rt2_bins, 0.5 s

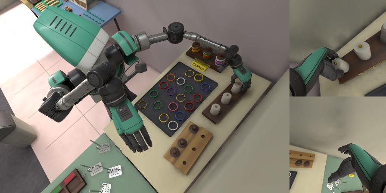R 584 -19 472, 0 0 -100, 99 -17 0, 96, tips 15 -12 123, 21 106 124, 4 106 125, -13 107 122, -28 104 102. L 580 595 79, 1 0 -100, -100 -6 -1, 39, tips 16 -20 124, 21 -75 125, 3 -74 125, -12 -68 122, -28 -88 110. Base. Camera 799 -31 985, -51 16 -85, 58 79 -20

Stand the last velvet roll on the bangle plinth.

0 128 128 128 128 128 128 0 128 128 128 128 128 128 128 128 128 128 128 128 128 128 128 128 129 135 128 128 128 119 128 142 129 128 118 128 128 119 128 128 121 128 128 123 126 128 128 128
